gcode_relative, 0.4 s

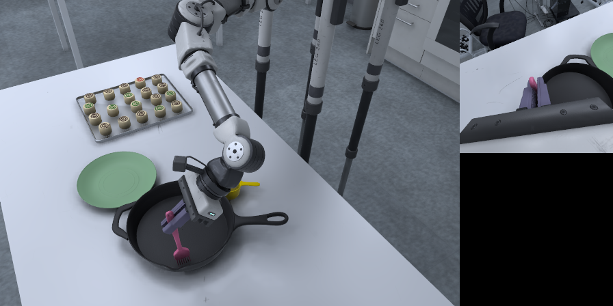R 779 476 914, 72 -14 -68, -19 -98 1, 6. Base. Camera 923 977 1590, -37 -63 -68, -87 50 0

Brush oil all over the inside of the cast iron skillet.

G91 G1 X-7.2 Y-65.8 Z0.1 A0.0 B0.0 C0.0 S0.0
